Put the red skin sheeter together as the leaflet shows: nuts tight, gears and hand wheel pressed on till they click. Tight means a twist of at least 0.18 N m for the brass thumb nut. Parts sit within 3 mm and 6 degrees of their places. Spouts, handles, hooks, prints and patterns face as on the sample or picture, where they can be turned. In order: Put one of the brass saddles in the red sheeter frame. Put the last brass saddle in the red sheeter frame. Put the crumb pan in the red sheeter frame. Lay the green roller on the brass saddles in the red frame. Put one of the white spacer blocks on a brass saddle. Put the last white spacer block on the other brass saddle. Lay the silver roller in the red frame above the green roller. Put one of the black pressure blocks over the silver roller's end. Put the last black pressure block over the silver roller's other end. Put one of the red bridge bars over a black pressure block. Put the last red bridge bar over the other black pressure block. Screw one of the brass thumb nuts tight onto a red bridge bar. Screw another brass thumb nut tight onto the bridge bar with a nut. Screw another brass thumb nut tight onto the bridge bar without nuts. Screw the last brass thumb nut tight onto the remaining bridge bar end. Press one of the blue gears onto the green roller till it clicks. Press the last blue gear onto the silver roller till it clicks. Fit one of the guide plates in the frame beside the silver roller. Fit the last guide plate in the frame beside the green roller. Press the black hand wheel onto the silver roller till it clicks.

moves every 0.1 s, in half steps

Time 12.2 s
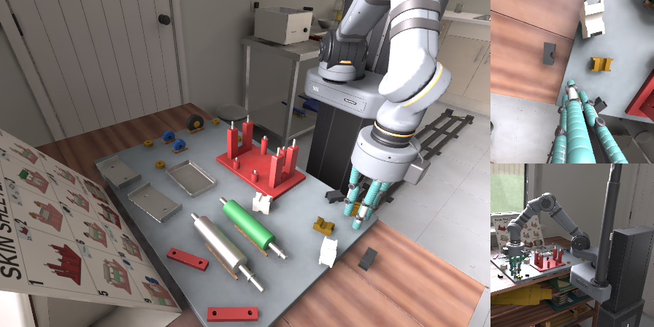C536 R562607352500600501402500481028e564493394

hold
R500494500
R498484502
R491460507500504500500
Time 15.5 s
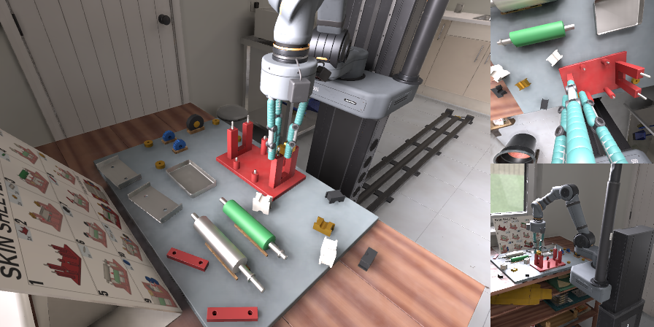C536 R519583377501600501405500531028e543480422

hold
hold
hold
R500504500
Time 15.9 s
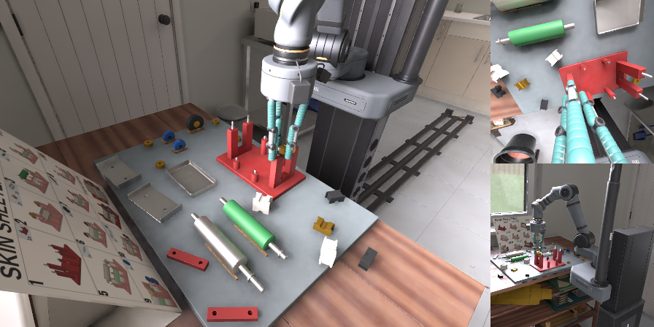C536 R519583377501600501405500531028e543480422

R500510500
R500524500
R500536500
R500544500
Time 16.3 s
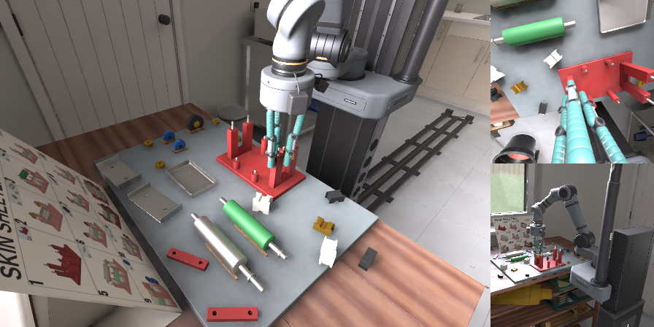C536 R519589377501600501405500531028e542481419

R500546500
R500544500
R500540500
R500528500
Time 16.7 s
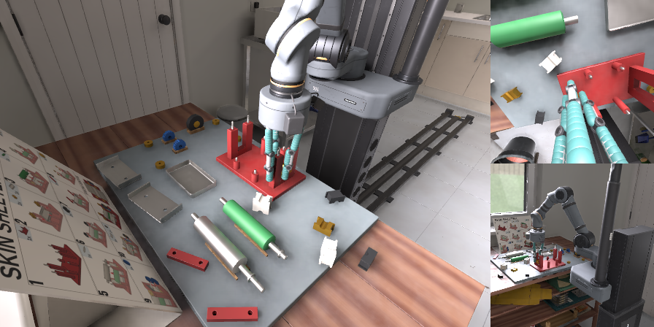C536 R520599377501600501405500532028e539484415

R500514500
R500504500
hold
hold
R500500500500500500510
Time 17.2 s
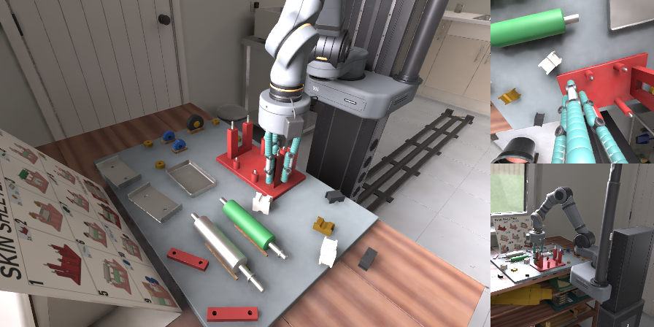C536 R519600377501600501405500531028e539485414

hold
hold
hold
hold
hold
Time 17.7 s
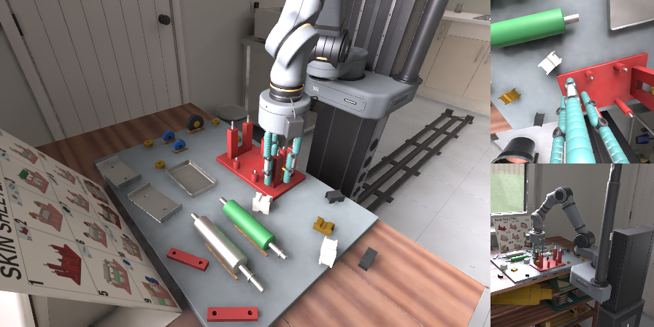C536 R519600377501600501405500531038e539485414

R500494500
R500484500
R500462500
R500442500
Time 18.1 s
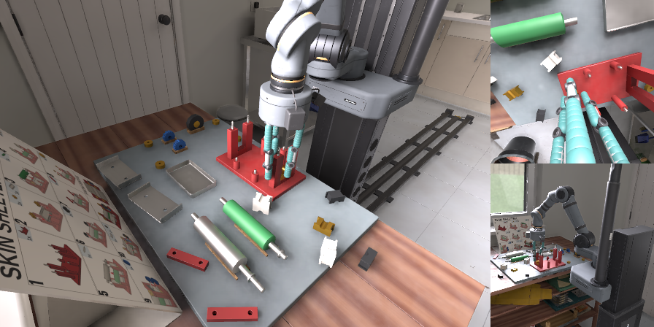C536 R519594377501600501405500531038e540483416

R500430502
R500426500
R502428498502502500500
R506438495502508500507
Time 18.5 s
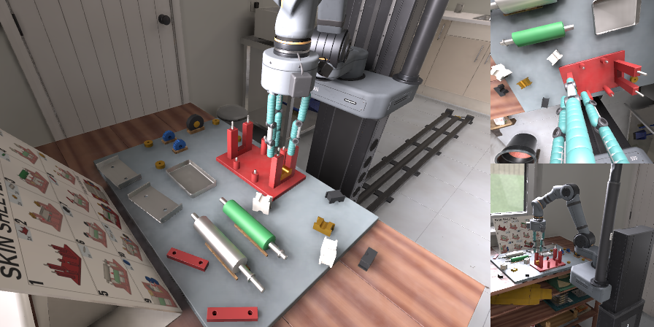C536 R520578377500600501405500533038e544479423

R512460485502522500500
R519480470500542500500
R529500452500564500500
R538516441502580500500
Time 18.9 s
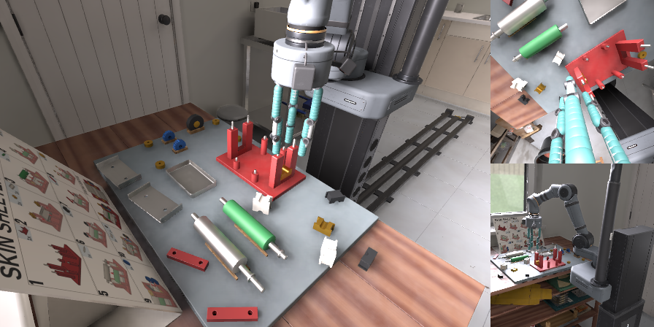C536 R525575369501600501424500565045e547479420

R541540437502588500500
R541558437500588502500
R539568439498586502500
R536572444498580502500
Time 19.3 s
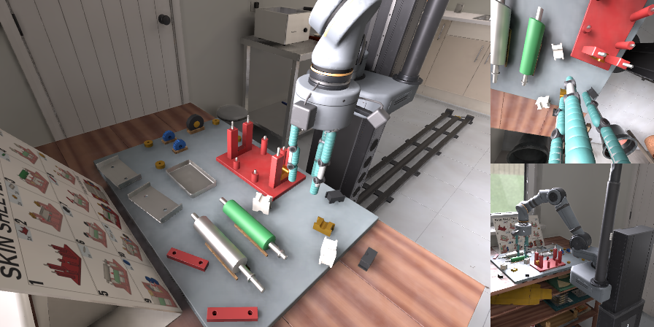C536 R533588356501600502479498598045e551486405

R529570454498564500500
R520564466496544500500
R508544483496524502500
R503524494498510502500
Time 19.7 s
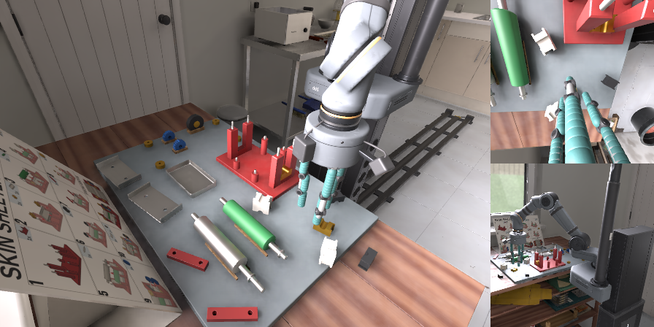C536 R537600350500600502508498600045e553493396

R500510500498502500500
hold
hold
hold
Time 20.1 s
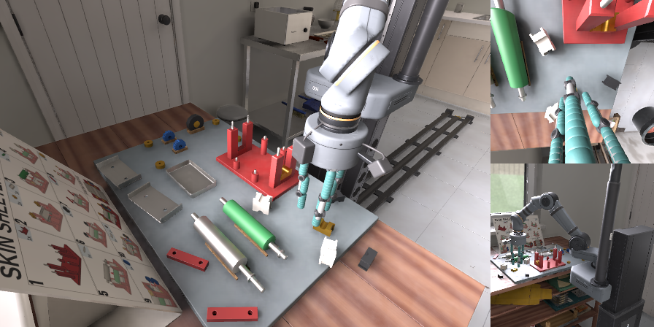C536 R537600350501600501509499600045e553493395

R498504498500498500500
R498512498
R498524498500498500500
R500532500
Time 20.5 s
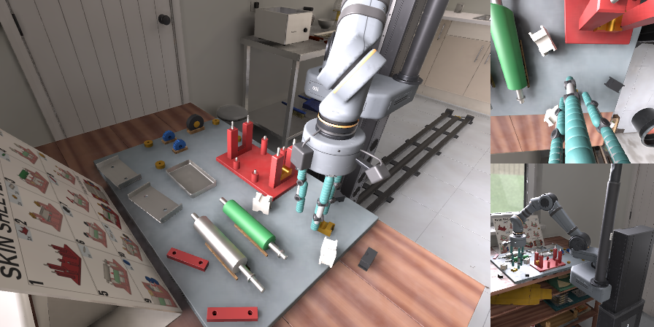C536 R537604349501600501507499600045e553494394

R500526500
R500516500500500500472
hold
R500502500
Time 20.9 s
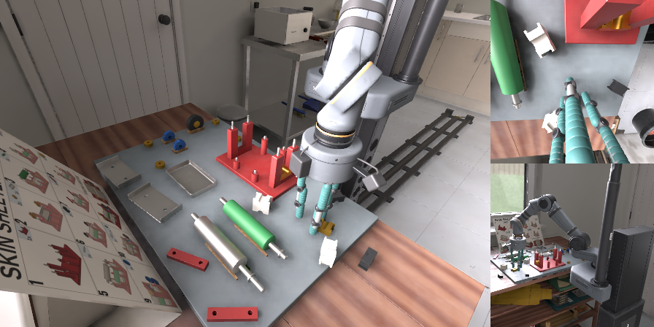C536 R537607350501600501507499600037e552496392

R500502500
hold
hold
hold
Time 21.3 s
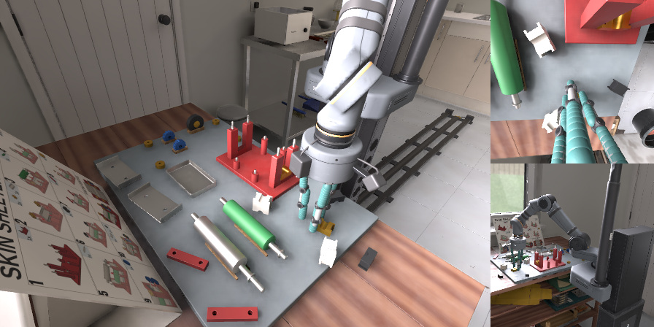C536 R537607349501600501507499600028e552496392

hold
R500492500
R500480500
R498456502500496500500
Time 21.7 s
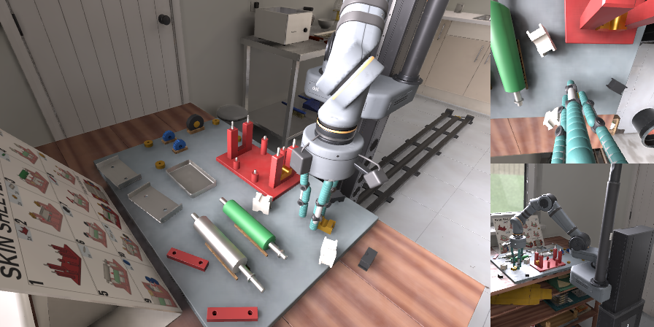C536 R537604350501600501507499600028e552495393

R491436511500492500500
R479424529500482500500
R465422544500472500500
R456426557502462498500
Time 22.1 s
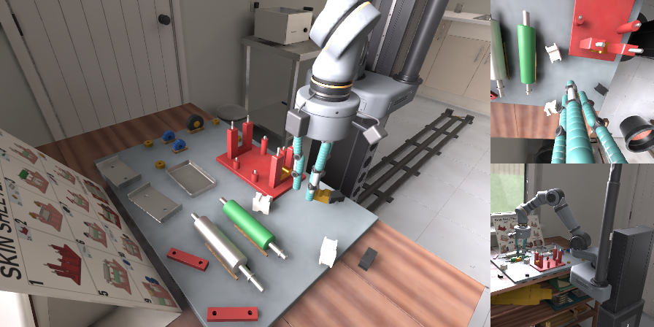C536 R531588356500600500490500600028e552487403

R451432564502458498500
R447438566502454500500
R446444571502452500500
R442460575502448498500
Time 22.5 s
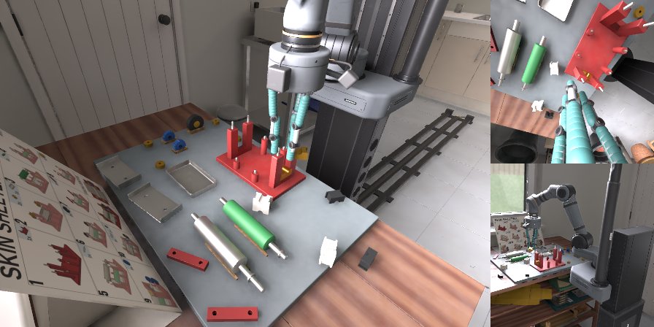C536 R520575371500600500456500590028e547480417

R439480579502446498500
R435492582502446500500
R435498582502444500500
R437500582502444500500
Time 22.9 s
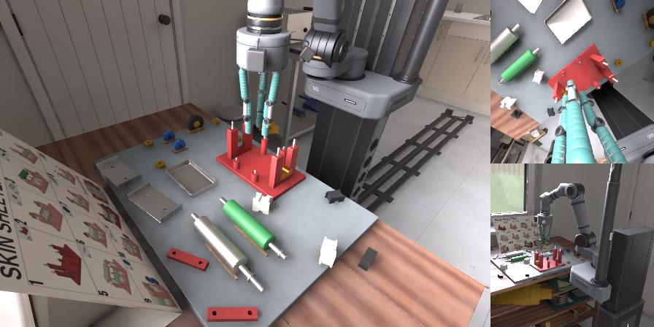C536 R506573389501600501423500564028e540477430

R439500579500446500500
R442500573500450500500
R451502564502456500500
R467516542502470500500
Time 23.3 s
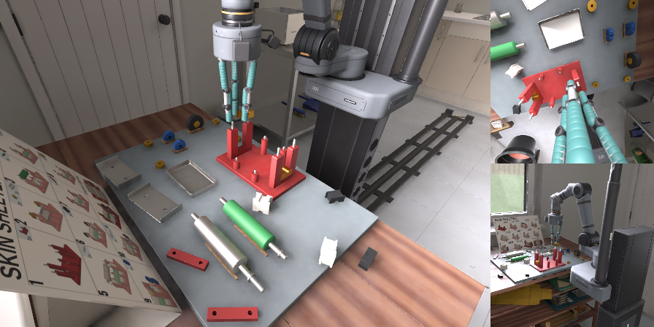C536 R494574404501600501406500534028e534477440

R482528522502482500500
R493530509
R498524502
R500512500
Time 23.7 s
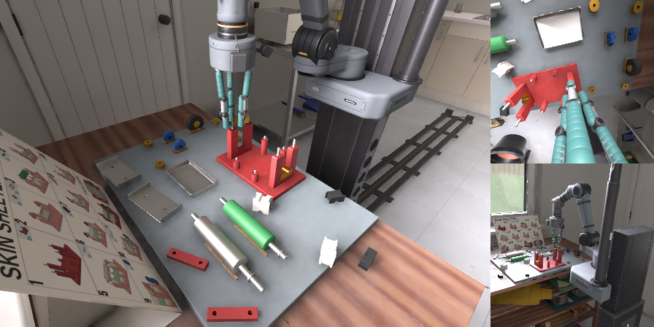C536 R493580406501600502404500529028e530477440

R500502500
hold
hold
R500504502
R498508502500502500500
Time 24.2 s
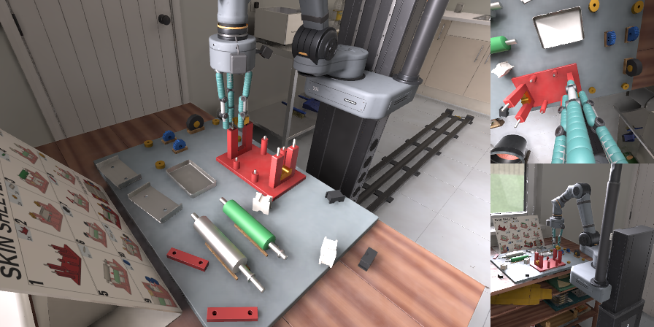C536 R493580406501600502404500530028e530478440

R498510502
R500510500
R500508500
R500508500
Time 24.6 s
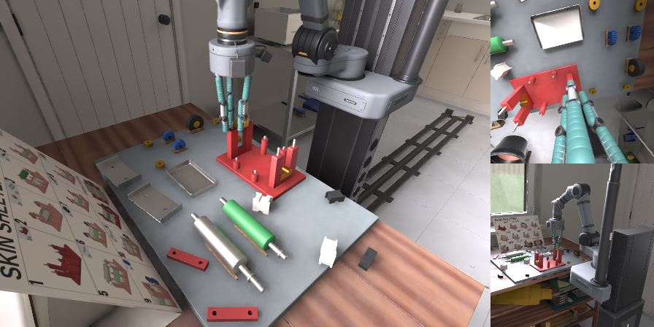C536 R492582406501600502405500530028e529478439

R500504500
hold
hold
R502504500
R500512500
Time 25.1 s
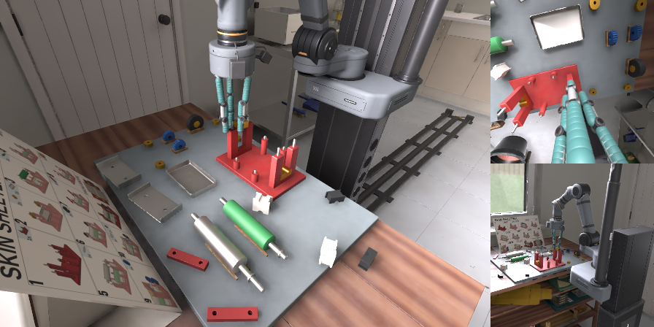C536 R492583406500600501405500530028e529478439

R500524500
R500536500
R500544500
R500546500
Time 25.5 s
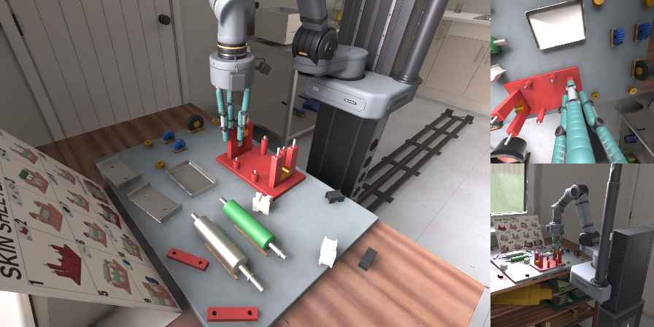C536 R493591406501600502405500530028e526480436

R500544500
R500540500
R500526500
R500514500
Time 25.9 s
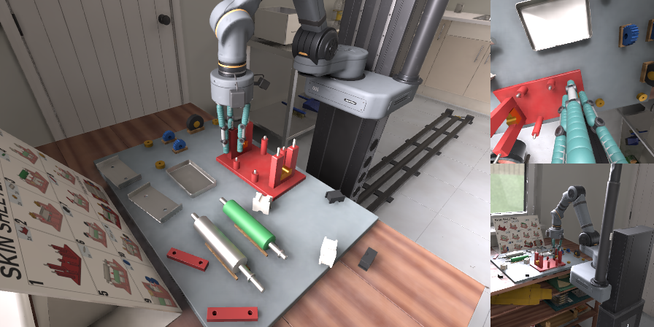C536 R493599406501600502405500530028e523483433

hold
hold
R500502500500500500510
hold
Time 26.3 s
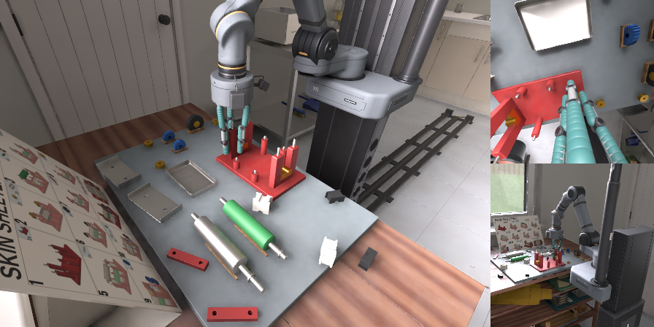C536 R493600406501600501405500530030e522483432

hold
hold
hold
hold
R500492500
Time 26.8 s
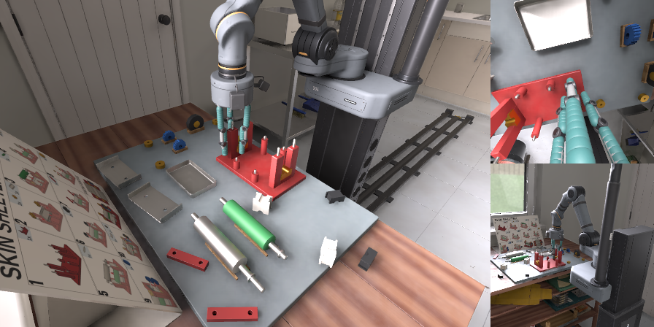C536 R493600406501600501405500530038e522483432

R500482500
R500460500
R500438502
R502424502
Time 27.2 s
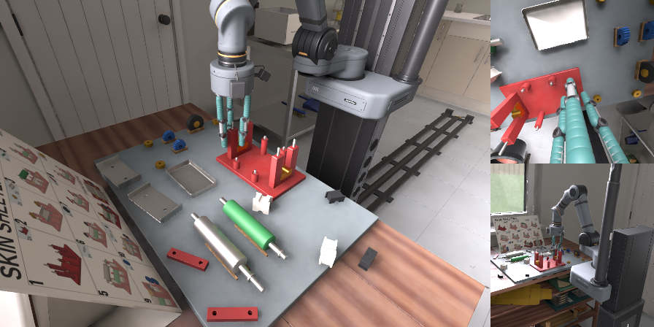C536 R493591406500600501405500530038e526480436

R500422500
R500430498
R496442496500500498489
R484466486
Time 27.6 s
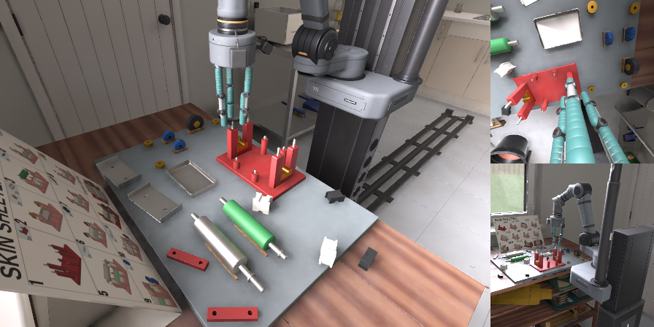C536 R492576406500600501405500530037e531477441

R469488473
R451508455
R435524443
R431542439
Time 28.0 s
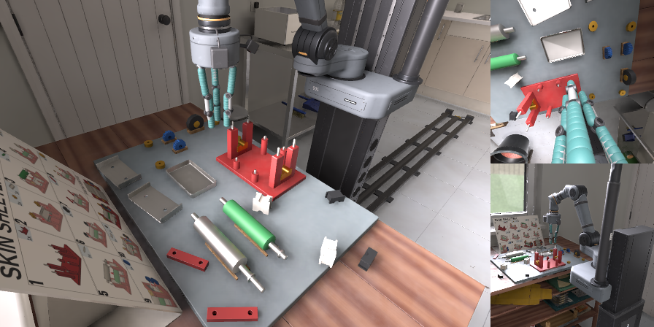C536 R482577397502600501405501530027e523483433

R433556443
R437564445498502502500
R437568445
R442568448496500502500
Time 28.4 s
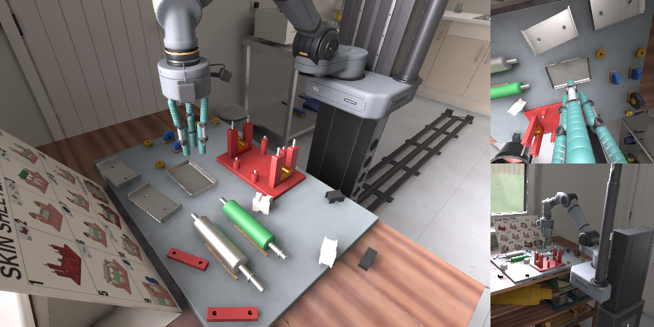C536 R469590385502600502405501531027e509498421

R449566455
R464548470
R480526484
R491508493
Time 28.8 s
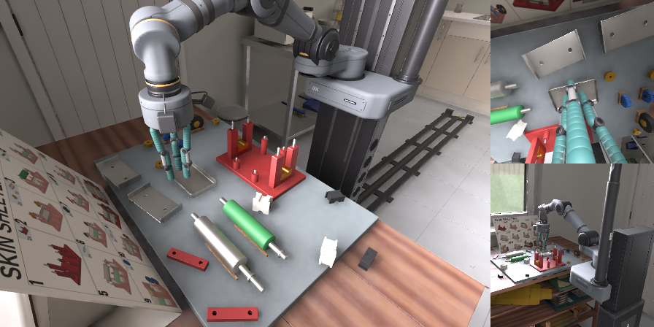C536 R461600378502600501405501531027e503511415

R498502498
hold
hold
R500504500
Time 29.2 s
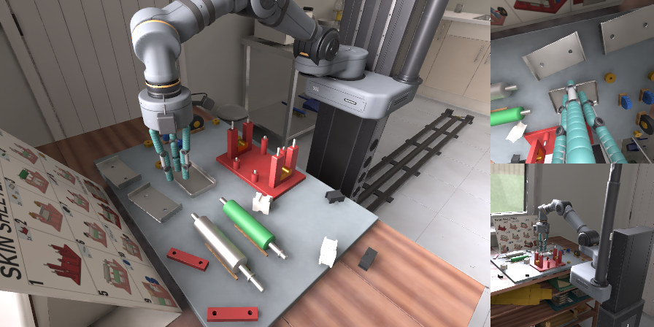C536 R461601378501600500405501531027e503511415

R498512500500498502500
R498522500
R500530498500500500500
R500524498
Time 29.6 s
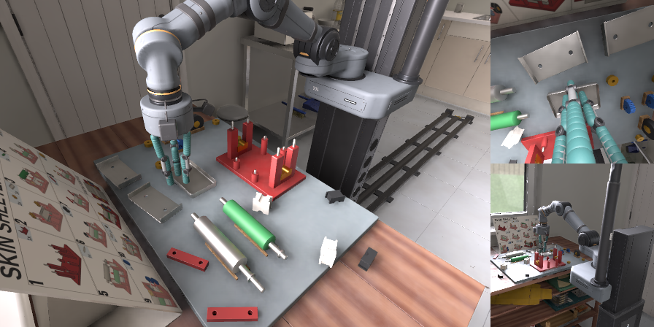C536 R460605378500600501405500530027e503512414

R500516500500500500473
hold
R500504500
hold
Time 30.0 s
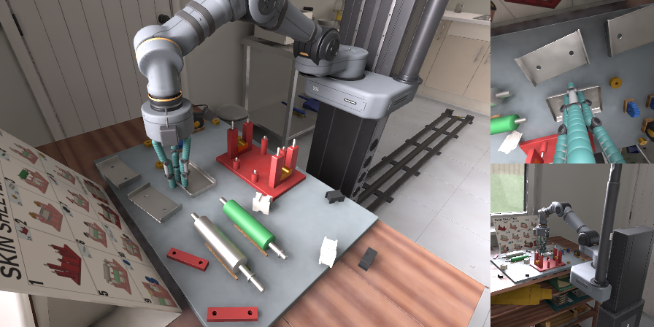C536 R461607378500600501405500530013e502513414

hold
hold
hold
hold
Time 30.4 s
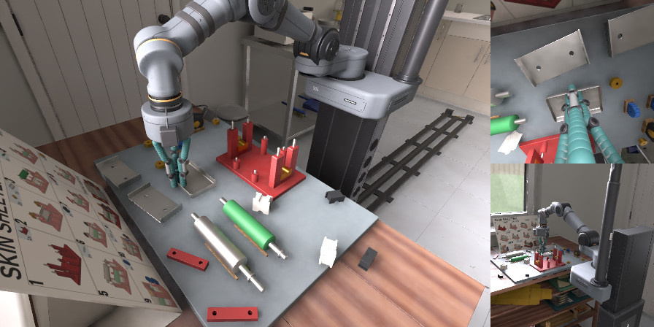C536 R460607378500600501405500530008e502513414

R500492500
R500480500
R502456502
R506434503
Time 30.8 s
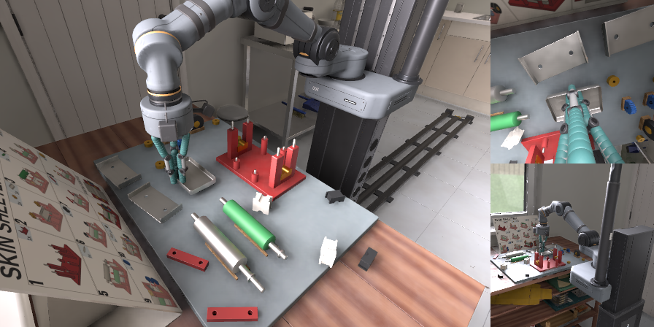C536 R460603378500600500405500530008e503511414

R523422507
R544420511
R562422517
R575428522
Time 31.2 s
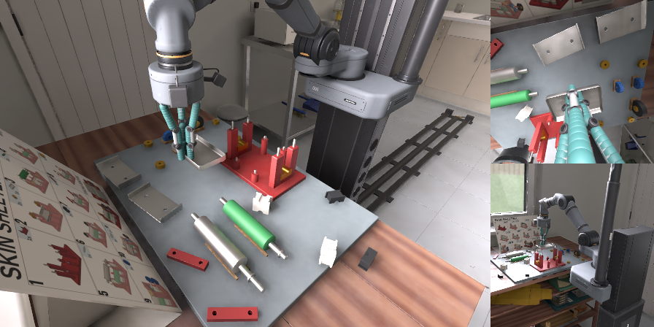C536 R468586380500600500405500530008e511498419

R583438523
R589446524
R595466525
R598486527
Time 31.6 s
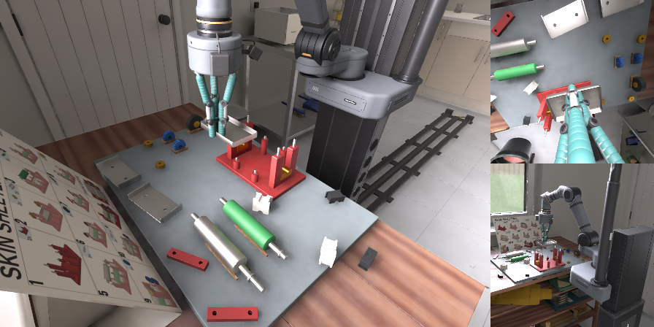C536 R487575385499600500405499530008e526483427

R590508526
R577526521
R552546512
R527556507
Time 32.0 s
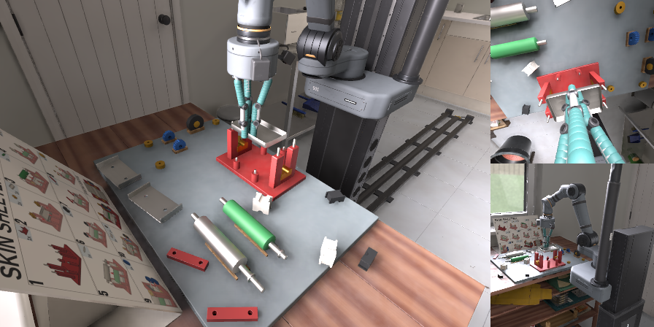C536 R503580390499600500405499530008e535479431

R510546503
R502526500
hold
R500500500
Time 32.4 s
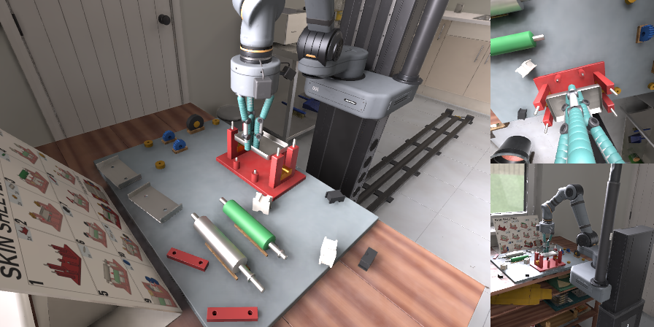C536 R505587390500600501405500530008e534480429

hold
hold
R500502502500498500500
R500508502
R500510502
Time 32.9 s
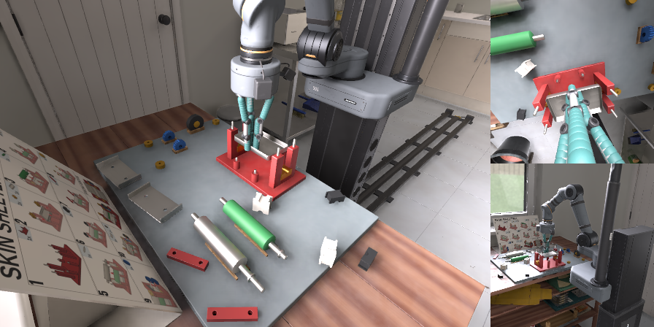C536 R505588390500600500404500529008e534480429

R500512500
R500522500
R500534502
R500542500
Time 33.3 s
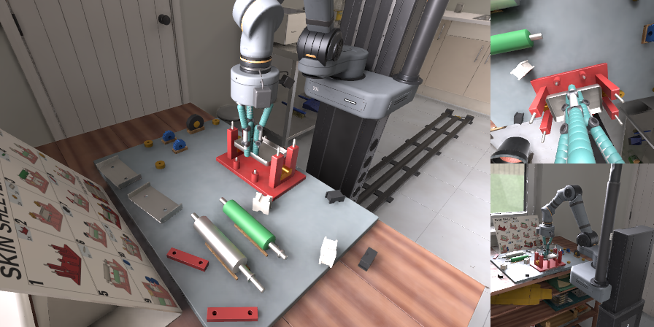C536 R504593390500600500404500529008e532481426

R500544500
R500542500
R500538500
R502526500
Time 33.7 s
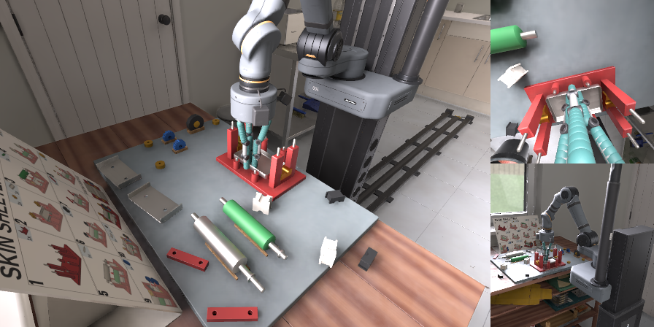C536 R504602390500600501404500529008e529485422

R502514500
hold
hold
hold
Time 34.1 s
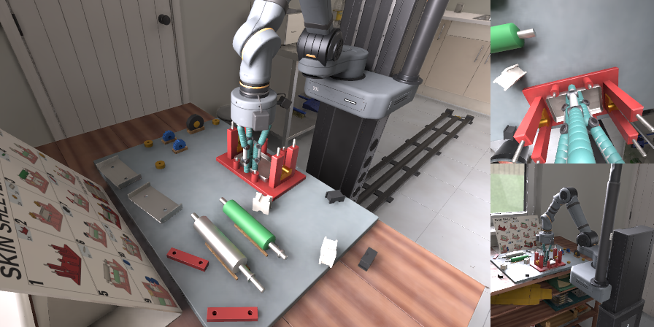C536 R505604390500600500404500529008e528486421

R500502500500500500510
R500502500500500500508
hold
hold
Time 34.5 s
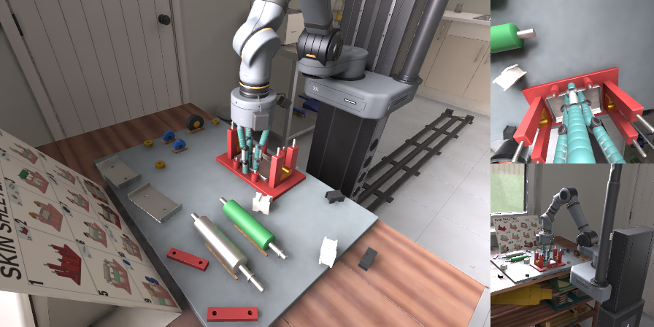C536 R505604390500600500404500529016e528486421

hold
hold
R500494500
R498484502
R498462502
